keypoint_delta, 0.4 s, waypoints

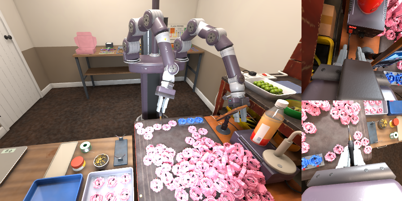R 56 437 581, -24 85 -47, -94 -32 -11, 17. L 496 490 566, 6 80 -60, -99 -1 -12, 30. Base. Camera 1303, 0 54 84, 100 0 0

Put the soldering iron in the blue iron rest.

R355530473495473462525483464 L501512496500498497500498497 B500500500
